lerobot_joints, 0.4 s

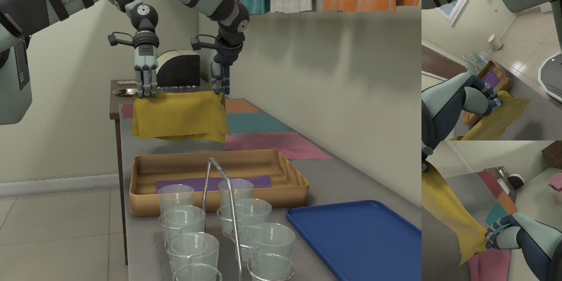R joints 123 -1 34 67 -7 -44 -61, 564 61 165, 0 -1 -100, 12 99 -1, 0, tips 16 46 100, 17 55 104, 4 31 101, -11 42 103. L joints 149 28 25 123 -2 -34 -86, 378 84 166, 0 0 -100, 12 99 0, 0, tips 15 -29 104, 19 -40 105, 4 -37 105, -10 -39 102. Torso joints 675. Base. Camera 254 -882 342, 28 91 -29, 96 -29 0
{"right_j1.pos": 122.5, "right_j2.pos": -0.9, "right_j3.pos": 34.4, "right_j4.pos": 67.1, "right_j5.pos": -6.8, "right_j6.pos": -43.8, "right_j7.pos": -61.2, "right_grip.pos": 0, "right_thumb_x.pos": 16.0, "right_thumb_y.pos": 46.2, "right_thumb_z.pos": 100.2, "right_index_x.pos": 17.4, "right_index_y.pos": 55.0, "right_index_z.pos": 104.2, "right_middle_x.pos": 4.4, "right_middle_y.pos": 30.7, "right_middle_z.pos": 101.2, "right_ring_x.pos": -10.8, "right_ring_y.pos": 42.3, "right_ring_z.pos": 102.5, "left_j1.pos": 149.0, "left_j2.pos": 27.8, "left_j3.pos": 24.8, "left_j4.pos": 122.6, "left_j5.pos": -1.9, "left_j6.pos": -34.1, "left_j7.pos": -86.5, "left_grip.pos": 0, "left_thumb_x.pos": 14.5, "left_thumb_y.pos": -29.3, "left_thumb_z.pos": 103.6, "left_index_x.pos": 18.6, "left_index_y.pos": -40.4, "left_index_z.pos": 105.0, "left_middle_x.pos": 3.7, "left_middle_y.pos": -37.2, "left_middle_z.pos": 104.9, "left_ring_x.pos": -10.2, "left_ring_y.pos": -38.6, "left_ring_z.pos": 102.2, "t1.pos": 674.9, "forward.pos": 0.0, "left.pos": 0.0, "turn_left.pos": 0.0}

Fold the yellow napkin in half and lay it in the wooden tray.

{"right_j1.pos": 121.0, "right_j2.pos": 2.7, "right_j3.pos": 32.1, "right_j4.pos": 63.0, "right_j5.pos": -8.2, "right_j6.pos": -48.1, "right_j7.pos": -63.0, "right_grip.pos": 0, "right_thumb_x.pos": 16.6, "right_thumb_y.pos": 62.4, "right_thumb_z.pos": 89.6, "right_index_x.pos": 16.9, "right_index_y.pos": 41.9, "right_index_z.pos": 99.9, "right_middle_x.pos": 4.6, "right_middle_y.pos": 29.5, "right_middle_z.pos": 100.4, "right_ring_x.pos": -10.8, "right_ring_y.pos": 42.2, "right_ring_z.pos": 102.5, "left_j1.pos": 143.8, "left_j2.pos": 22.1, "left_j3.pos": 30.1, "left_j4.pos": 114.7, "left_j5.pos": -3.5, "left_j6.pos": -35.7, "left_j7.pos": -82.7, "left_grip.pos": 0, "left_thumb_x.pos": 16.4, "left_thumb_y.pos": -58.1, "left_thumb_z.pos": 89.8, "left_index_x.pos": 14.5, "left_index_y.pos": -22.0, "left_index_z.pos": 94.8, "left_middle_x.pos": 4.4, "left_middle_y.pos": -29.1, "left_middle_z.pos": 100.0, "left_ring_x.pos": -10.2, "left_ring_y.pos": -38.5, "left_ring_z.pos": 102.2, "t1.pos": 674.9, "forward.pos": 0.0, "left.pos": 0.1, "turn_left.pos": 0.0}
